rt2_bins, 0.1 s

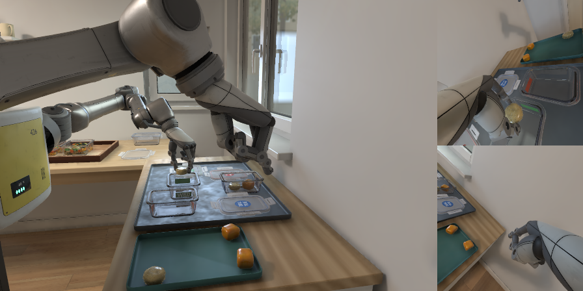R 644 -356 268, 0 1 -100, 95 30 0, 0, tips 27 85 103, 31 114 134, 5 43 70, -11 40 63. L 533 196 108, 0 0 -100, -81 59 0, 27, tips 14 -20 134, 16 -79 135, 7 -48 73, -11 -45 64. Base. Camera 578 -747 402, 9 97 -22, 100 -9 0

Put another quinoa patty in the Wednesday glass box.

0 128 128 128 128 128 128 255 128 128 128 128 128 128 128 128 128 128 128 128 129 137 128 128 128 130 226 128 128 128 128 128 128 128 128 128 128 128 128 128 128 128
